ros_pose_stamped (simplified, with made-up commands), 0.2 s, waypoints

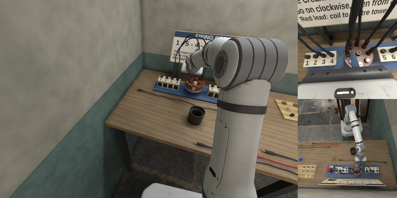R 756 58 144, 66 -8 -75, -12 -99 0, 19. Base. Camera 6 167 599, 71 15 -68, 21 -98 0
pose: {position: {x: 0.7556, y: 0.0582, z: 0.1440}, orientation: {x: 0.934, y: -0.056, z: 0.353, w: 0.021}}
gripper: {position: 0.0186}
base: {forward: 0.0000, left: 0.0000, turn_left: 0.000}

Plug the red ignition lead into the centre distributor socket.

pose: {position: {x: 0.7302, y: 0.0548, z: 0.1561}, orientation: {x: 0.939, y: -0.079, z: 0.336, w: 0.010}}
gripper: {position: 0.0246}
